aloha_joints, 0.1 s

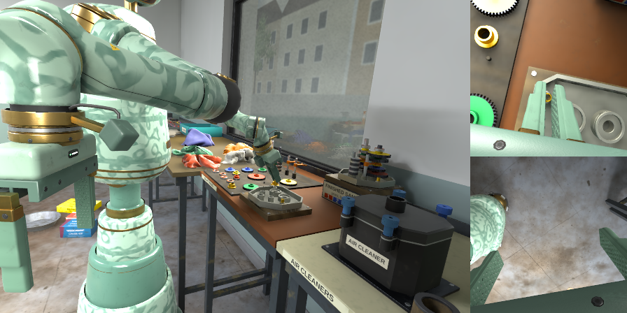R joints 70 14 97 117 67 123 6, 141 -580 165, 0 0 -100, 0 -100 0, 110. L joints 61 8 -83 78 61 -104 -54, 527 40 68, 46 19 -87, 38 -93 0, 8. Torso joints 443. Base. Camera 322 -858 338, 5 98 -21, 100 -4 6
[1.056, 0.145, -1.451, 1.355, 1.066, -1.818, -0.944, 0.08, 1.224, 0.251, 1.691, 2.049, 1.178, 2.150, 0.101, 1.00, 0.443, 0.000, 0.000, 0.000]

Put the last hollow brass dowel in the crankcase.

[1.050, 0.143, -1.457, 1.346, 1.053, -1.802, -0.947, 0.00, 1.224, 0.251, 1.691, 2.049, 1.178, 2.150, 0.100, 1.00, 0.443, 0.000, 0.000, 0.000]
